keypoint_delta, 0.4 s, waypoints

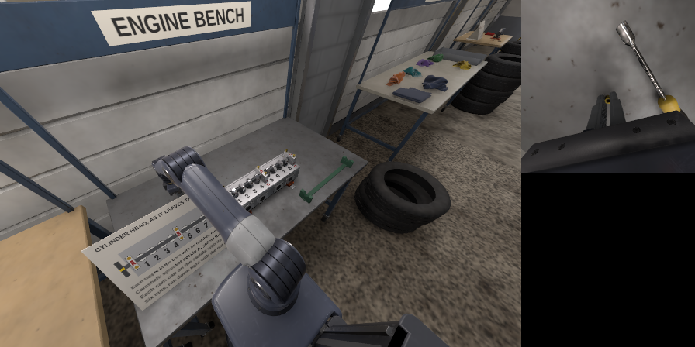R -425 763 534, 0 100 -1, 34 -1 -94, 9. Base. Head -40 48. Camera 778, 0 74 67, 100 0 0

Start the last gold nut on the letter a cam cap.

R536395486503500493495500509 B500500500 E501500
